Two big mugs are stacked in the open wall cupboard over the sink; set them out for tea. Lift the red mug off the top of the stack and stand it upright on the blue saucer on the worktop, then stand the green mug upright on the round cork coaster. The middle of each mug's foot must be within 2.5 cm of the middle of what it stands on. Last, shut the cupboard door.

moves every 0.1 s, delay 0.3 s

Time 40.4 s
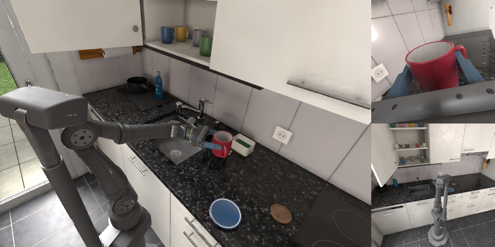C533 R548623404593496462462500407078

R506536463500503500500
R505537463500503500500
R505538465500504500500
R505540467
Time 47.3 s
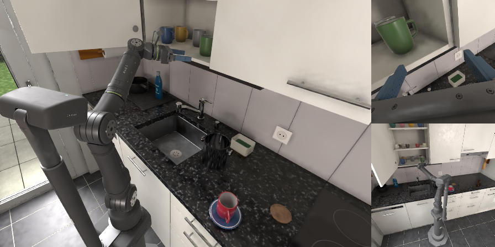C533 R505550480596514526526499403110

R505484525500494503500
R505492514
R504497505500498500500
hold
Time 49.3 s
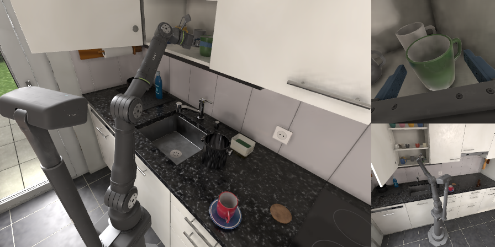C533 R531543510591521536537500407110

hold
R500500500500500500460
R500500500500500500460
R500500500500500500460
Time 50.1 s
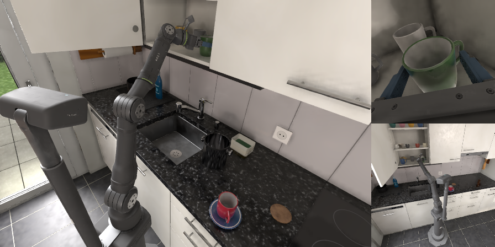C533 R534544511591521536537500407080

R500500500500500500490
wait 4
R499494500
R497488498500501500500
R487487489500503500500
R476489480500504499500
R465490469501506499500
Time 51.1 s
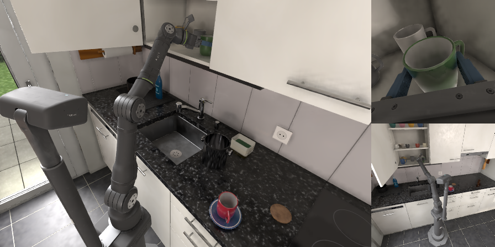C533 R533541511591521535536500407080

R463495464500507500500
R467498458500508501500
R473503452500509501500
R485511450500509500500
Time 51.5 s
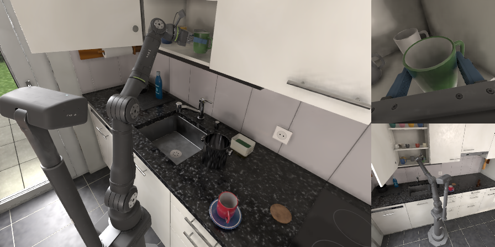C533 R522538501593520529530500405080

R495517449500509500500
R504524449500510501500
R510528452500509501500
R515531455499508500500
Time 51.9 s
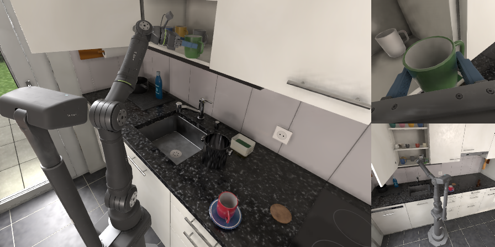C533 R514541480596520517517500402080

R517532458499508500500
R522534462500508501500
R525534463500508501500
R527533467500508500500
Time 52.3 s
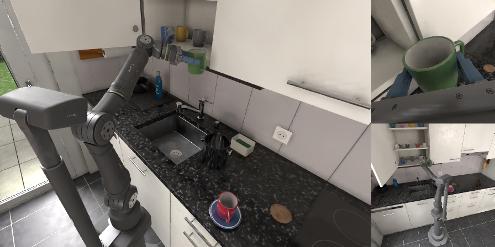C533 R520555458598520503503500400080

R530533469500507500500
R532534470500507500500
R532534471500507500500
R532533472500506500500
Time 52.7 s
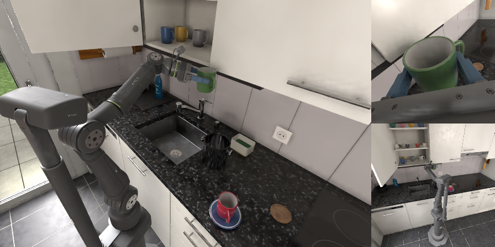C533 R531568445598520493493500400080

R533532471500506500500
R533532472500505500500
R534533472500505501500
R533532472500505500500
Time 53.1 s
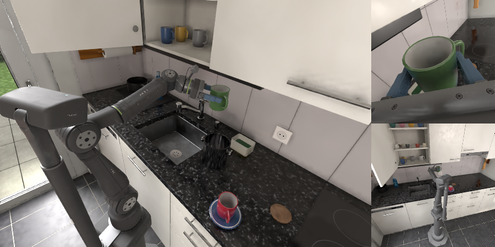C533 R545583432597520484484500401080

R534533471500505500500
R533533472499505500500
R533533472499505500500
R533532472500504500500
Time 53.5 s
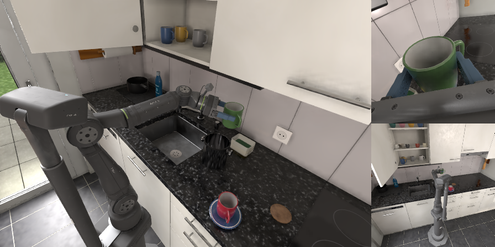C533 R562599418595521476475500403080

R534533471500504500500
R533532471500505500500
R532531472500504500500
R533533471500504500500
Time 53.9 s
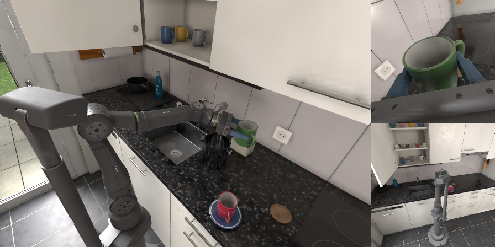C533 R575612408593521470470500405080

R532532471500504500500
R532533471500504500500
R531533472500504499500
R532534472499504500500
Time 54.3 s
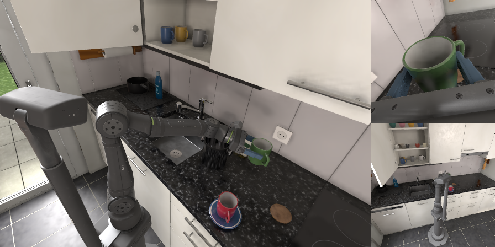C533 R589626395591521465464500407080

R530534472499504500500
R529536473500503500500
R528538474500503500500
R526541475500504500500
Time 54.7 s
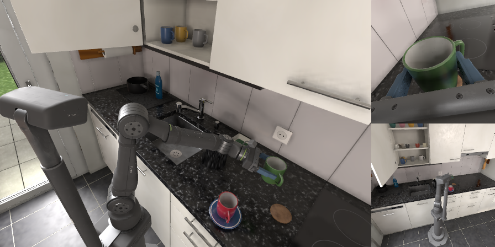C533 R603641383589521459458500409080

R522542478500504499500
R516542484500503499500
R511541489500502500500
R506531495
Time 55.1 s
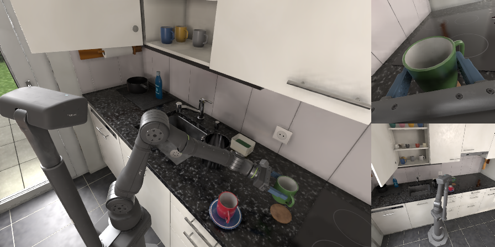C533 R617661371586521454453500412080

R502520499
R499509500
hold
hold
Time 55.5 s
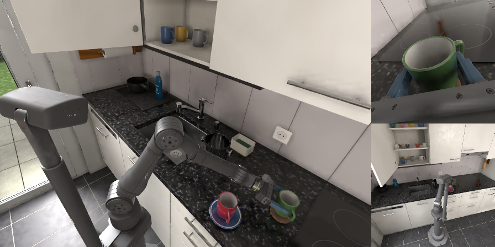C533 R620674368585521452451500413080

hold
R500500500
R500502500
R500505499
R499505499
R499505499
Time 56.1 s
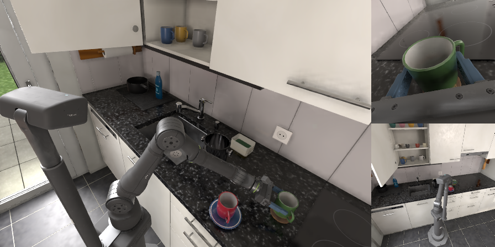C533 R620675368585521452451500413080

R500505499
R500505499
R500500500
hold
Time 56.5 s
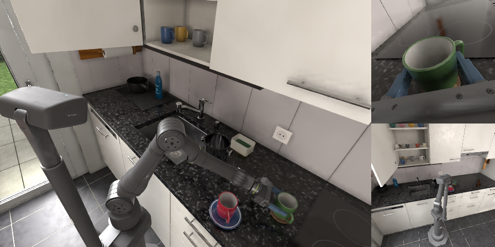C533 R620678368585521452451500413080

hold
hold
hold
hold
R500500500500500500526
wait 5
R500499500
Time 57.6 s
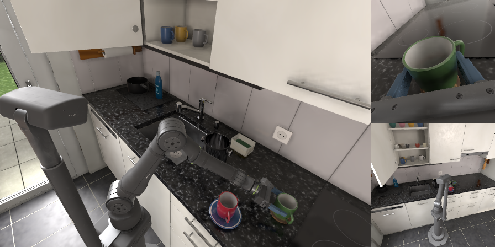C533 R620678368585521452451500413099

R498493501
R496485502
R493473505
R489464507500500499500
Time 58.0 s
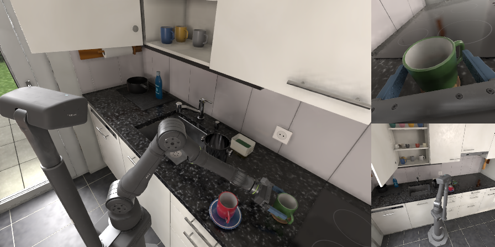C533 R620677368585521452451500413106

R482458513500499497500
R476456519501497495460
R471459524501495494460
R466463528501495493460
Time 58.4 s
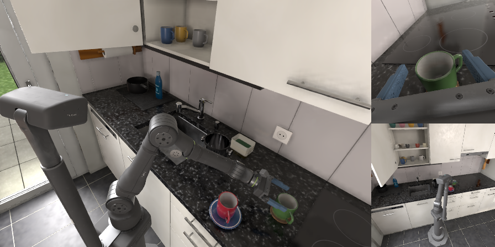C533 R615664370586520452451501413106

R463469531501495493460
R461473532501495493460
R460476533501495493460
R459479534501495493460
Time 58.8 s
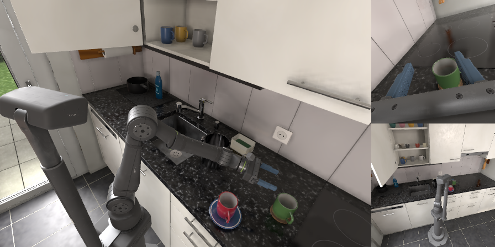C533 R599646382591511459459507409066

R458481535501494493460
R458482535501494493467
R457482535500494493500
R457483535500494493500
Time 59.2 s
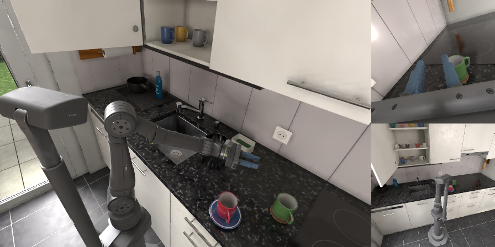C533 R583637395594504466466512407026

R457484535501494493500
R457485536501494493500
R457485535501494493500
R457485535501494493500
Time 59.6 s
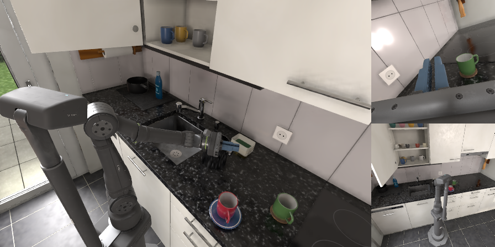C533 R564630409596494474476516404000

R457485535501494493500
R456486535501494493500
R456486534501494493500
R455485534501493493500
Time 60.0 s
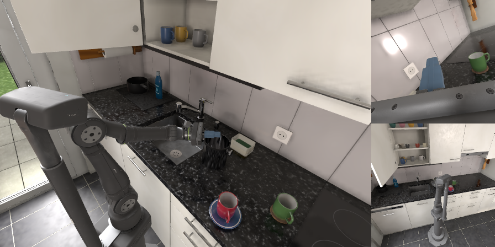C533 R545623424597484483486520403000

R455485535501493493500
R456485534500493493500
R454485535500493493500
R454485534501493493500
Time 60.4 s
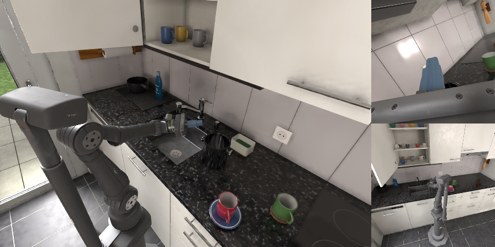C533 R522616439596474493499523403000

R453485535501493492500
R453485534501493492500
R454486533501493493500
R453485533501493493500
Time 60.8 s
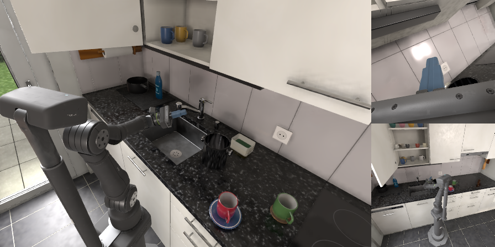C533 R504611451594465501510524403000

R452485534501493493500
R452485534501494493500
R451486534500494493500
R450486533500493492500
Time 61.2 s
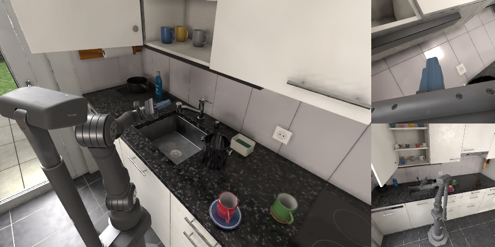C533 R481604466589455511524524406000

R451486532501493493500
R451486533501493493500
R450486533501493493500
R450486532501493493500
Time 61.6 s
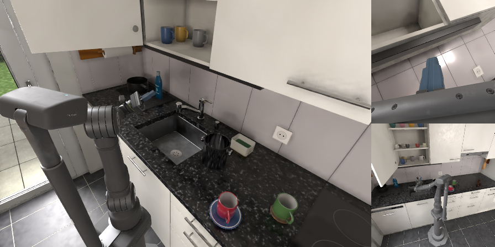C533 R462598477583447517533523409000

R451487531501493493500
R450487532501493492500
R450487532501493493500
R449487532501493493500
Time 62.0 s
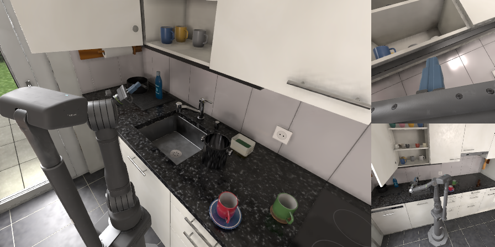C533 R441592490576440524544521413000

R451488530501494493500
R450488531501494493500
R449488531501493493500
R449488530501493493500
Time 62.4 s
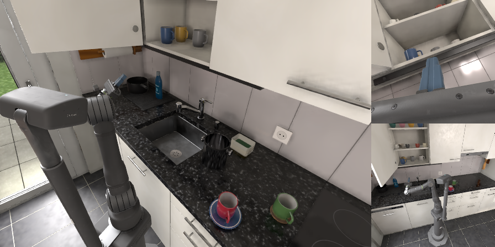C533 R419587502567432530555518418000

R450488530501493492500
R449488531501493492500
R451488530501493493500
R450489529501493493500
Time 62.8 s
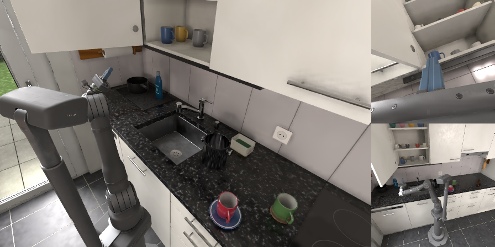C533 R397581514557426534564514424000

R449488530501493493500
R450489528501493493500
R453490527501494493500
R459491524500495493500
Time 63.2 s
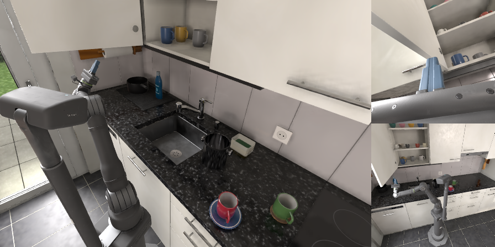C533 R375576526546420538572509431000

R470494517500496495500
R480496511500497497500
R491498506500498498500
hold
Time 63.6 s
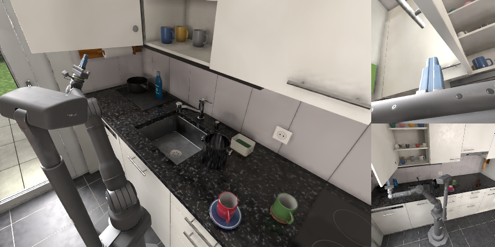C533 R356571536536415540578504437000

hold
hold
hold
R499494500
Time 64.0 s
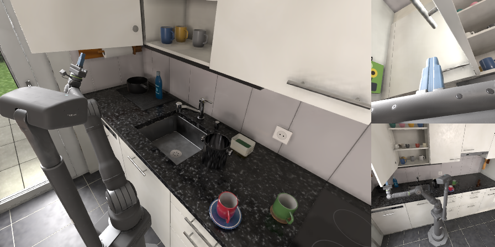C533 R352571538533415540579502439000

R496486500500499499500
R493477499
R492471497500498499500
R494470493500498498500
R499473487
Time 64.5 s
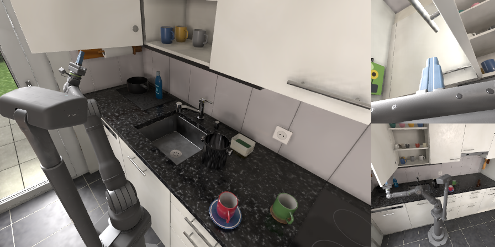C533 R351567538532414540580501440000

R506484480500500499500
R514493474500501500500
R518499473500502500500
R519499473500502500500
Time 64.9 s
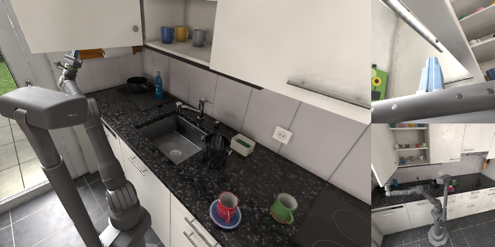C533 R350555533530414541581500441000

R522499471499502501500
R526500468499503501500
R532500464499504501500
R537500463498504502500
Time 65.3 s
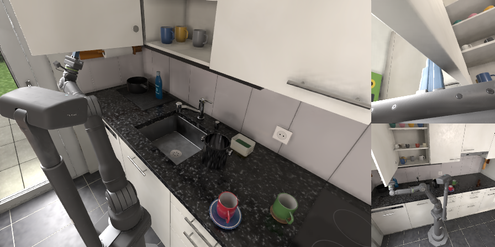C533 R359554521531414541579500439000

R541499462498504502500
R543499463499505502500
R544500467499505502500
R546500470499505502500
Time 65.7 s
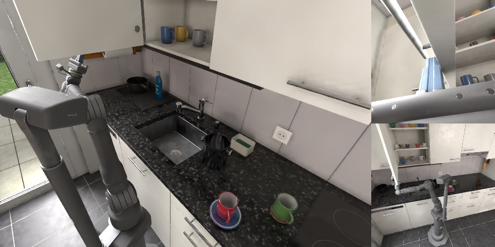C533 R372554507534416541576499435000

R548499473499505502500
R550500475499505502500
R551499478499505502500
R552500482498505502500
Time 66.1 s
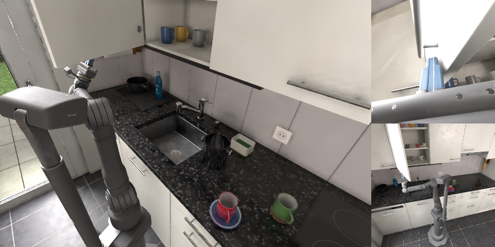C533 R392554494539417540571500430000

R554500485499505502500
R555500487499504502500
R556500491499505502500
R555500494498505502500
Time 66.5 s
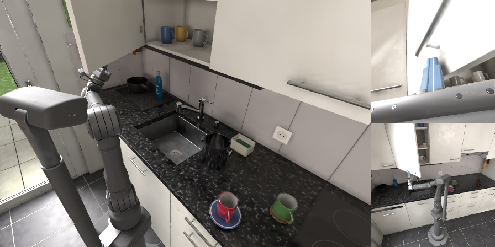C533 R415554486543419539566500425000

R554500499498504502500
R556499501499504502500
R556500506499505503500
R554500507499505503500
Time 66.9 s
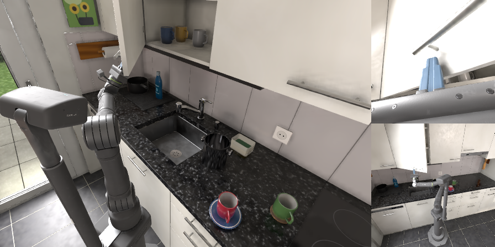C533 R442554483548421537561500420000

R554500512499505502500
R552500514499504502500
R544501515499503502500
R536501514499503502500
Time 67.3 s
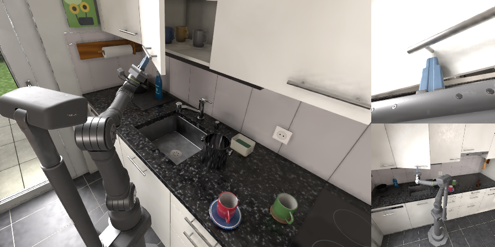C533 R463554486552422535556500417000

R533500515499503502500
R529500513499503501500
R528501514499503501500
R527500514499502502500
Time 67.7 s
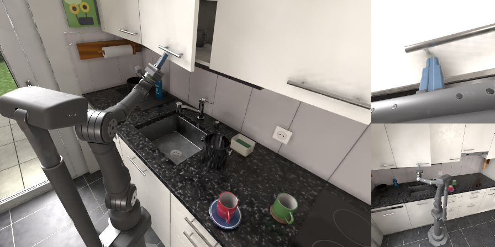C533 R481554492556424533551500414000

R522500512499502501500
R516500508
R508501505500501501500
hold
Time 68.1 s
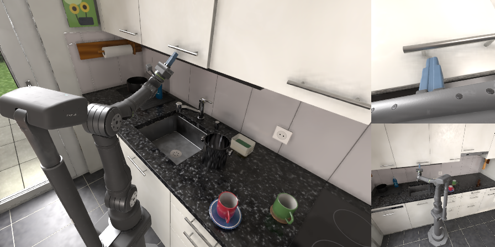C533 R494554499558425532548500412000

R500500500500500500500
hold
R500500500
R498500500
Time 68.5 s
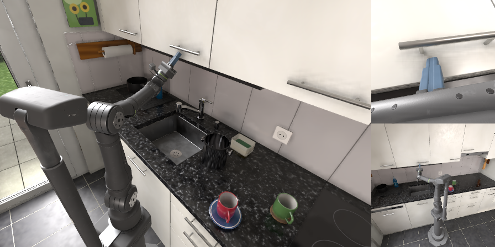C533 R496554500559426531547500412000

R494502498
R489504494500499500540
R480508489500498499540
R472511485501497499540
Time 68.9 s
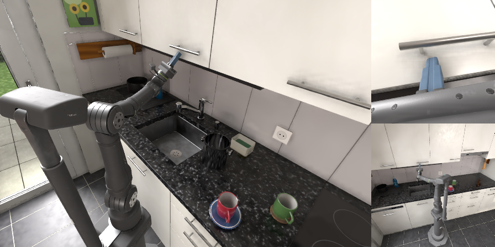C533 R496554500559426531547500412000

R468512484501497499540
R469511484501497499540
R476509487501498499540
R486506493500499499540
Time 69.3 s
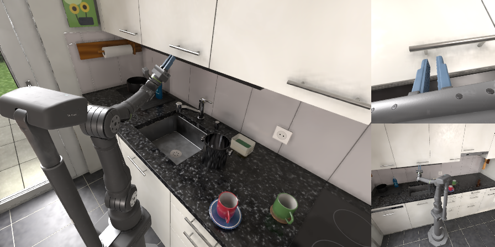C533 R486558495557425533550500413026

R493503496500499499534
R498501499
hold
hold
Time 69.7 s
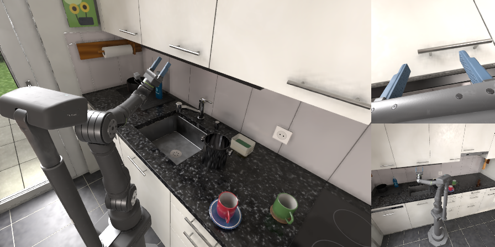C533 R477562490555424534552500415106

hold
hold
hold
hold
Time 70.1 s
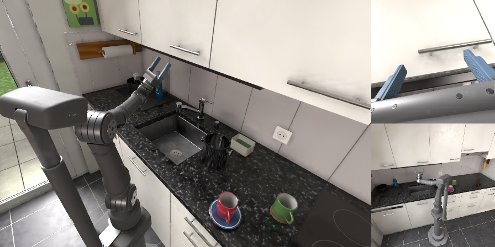C533 R477562490555424534552500415110

hold
hold
hold
hold
